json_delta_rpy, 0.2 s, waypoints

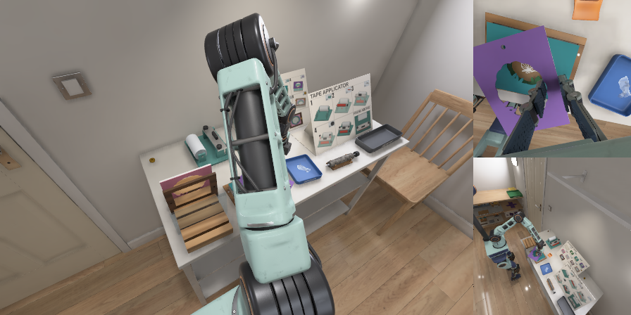R 422 -294 105, 0 1 -100, 49 -87 -1, 26. Base. Head -29 46. Camera -9 96 767, 61 -33 -72, -48 -88 0

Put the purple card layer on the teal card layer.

{"arm": {"position": {"x": 17.6, "y": 5.2, "z": 1.0}, "rotation": {"roll": -0.3, "pitch": -0.4, "yaw": 17.0}, "grip": 0.09}, "base": {"forward": 0.0, "left": 0.1, "turn_left": 0.0}}
